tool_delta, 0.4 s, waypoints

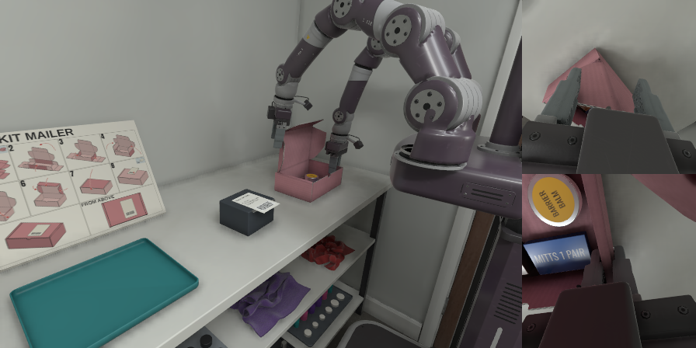R 308 371 1108, -4 100 3, 62 0 78, 14. L 63 226 989, -10 98 19, -7 -20 98, 65. Base. Camera 423, 1 34 94, 100 -4 0

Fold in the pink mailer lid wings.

R500500501500500500498 L501499500500500500500 B500500500
